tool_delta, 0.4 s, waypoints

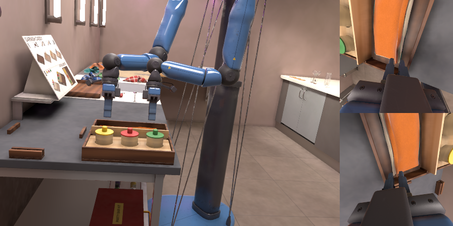R -227 352 1189, 3 95 -31, 10 -31 -95, 16. L -42 353 1208, 3 95 -31, -11 32 94, 16. Base. Camera 1286, 3 26 97, 99 -10 0

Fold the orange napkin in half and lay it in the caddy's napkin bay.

R500499487500500500500 L500500486500500500500 B500500500
